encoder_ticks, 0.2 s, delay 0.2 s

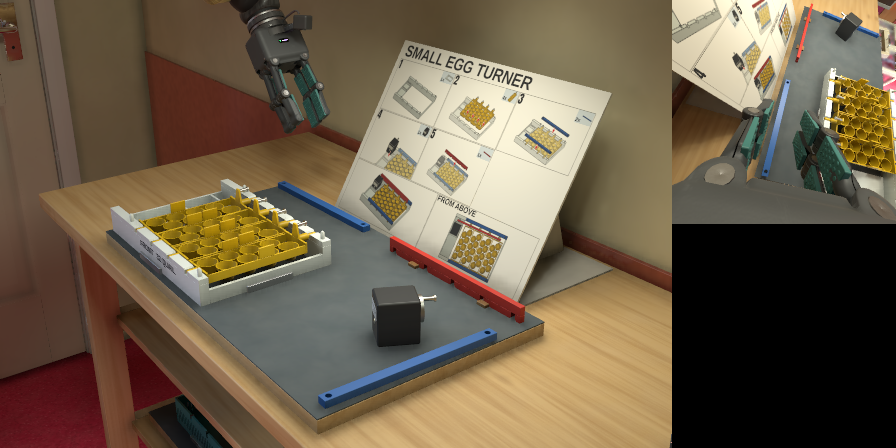R joints 122 -8 -15 53 -21 -81 -69, 947 -346 168, -19 -59 -78, -95 31 0, 38. Torso joints 569. Camera -108 -1208 573, 73 56 -40, 60 -80 -2
3431,1961,1882,2651,1813,1123,1257,38,569

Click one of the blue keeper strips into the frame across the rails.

3427,1965,1881,2662,1811,1138,1260,21,569
